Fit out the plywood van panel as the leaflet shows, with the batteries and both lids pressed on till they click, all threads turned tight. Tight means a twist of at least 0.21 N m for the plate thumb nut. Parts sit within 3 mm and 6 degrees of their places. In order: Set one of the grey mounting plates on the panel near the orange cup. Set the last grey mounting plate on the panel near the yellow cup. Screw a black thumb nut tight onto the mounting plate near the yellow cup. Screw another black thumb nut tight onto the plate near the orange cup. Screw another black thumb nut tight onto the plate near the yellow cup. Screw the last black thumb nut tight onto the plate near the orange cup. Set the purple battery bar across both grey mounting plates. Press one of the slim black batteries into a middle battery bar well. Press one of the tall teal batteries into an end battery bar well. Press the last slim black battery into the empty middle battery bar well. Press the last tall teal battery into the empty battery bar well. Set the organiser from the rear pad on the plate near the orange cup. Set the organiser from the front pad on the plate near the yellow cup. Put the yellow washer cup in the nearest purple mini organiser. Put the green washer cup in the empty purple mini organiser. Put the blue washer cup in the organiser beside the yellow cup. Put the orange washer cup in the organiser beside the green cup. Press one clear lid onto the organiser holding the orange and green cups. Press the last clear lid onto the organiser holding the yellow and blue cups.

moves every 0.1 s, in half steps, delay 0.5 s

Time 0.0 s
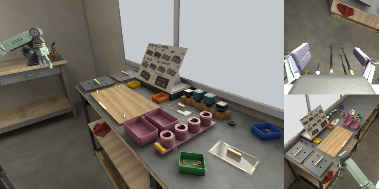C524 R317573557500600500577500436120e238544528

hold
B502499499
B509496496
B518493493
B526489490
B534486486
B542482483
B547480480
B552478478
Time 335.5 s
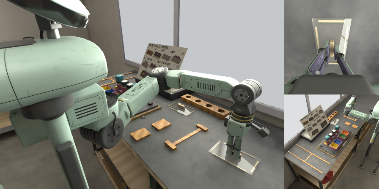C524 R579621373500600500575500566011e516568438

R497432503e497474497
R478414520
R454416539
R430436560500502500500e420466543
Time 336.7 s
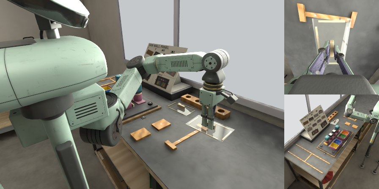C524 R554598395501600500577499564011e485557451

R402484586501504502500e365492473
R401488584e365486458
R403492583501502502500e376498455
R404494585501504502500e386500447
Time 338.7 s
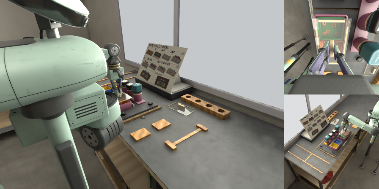C524 R456600477500600500583500555011e390558419

R500506500
R500508500
R502510499
R502512499
R500512500
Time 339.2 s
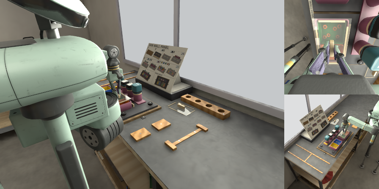C524 R456601478500600500583500555011e390557418

R500510500
R500510500
R500512500
R500518500
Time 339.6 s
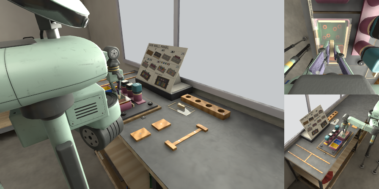C524 R456603478500600500583500555011e390558418

R500522500
R500526500
R500530500
R501502502
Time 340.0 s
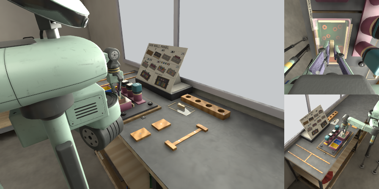C524 R456604478500600500583500555011e390559419

hold
hold
hold
hold
hold
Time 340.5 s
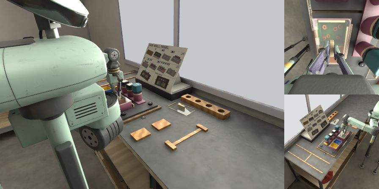C524 R456604478500600500583500555011e390559418

R500500500
hold
hold
hold
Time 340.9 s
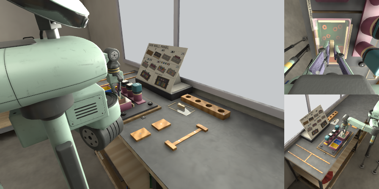C524 R456604478500600500583500555011e389559418

hold
R500500500500500500515
hold
hold
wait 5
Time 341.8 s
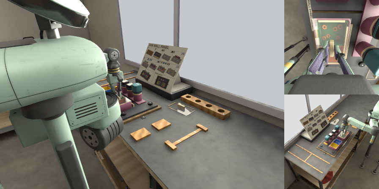C524 R456604478500600500583500555023e389559418

R504466498500502500514
R513432494
R549426481500498500500
R584438468
R609464464498498501500
R621488463500496500500
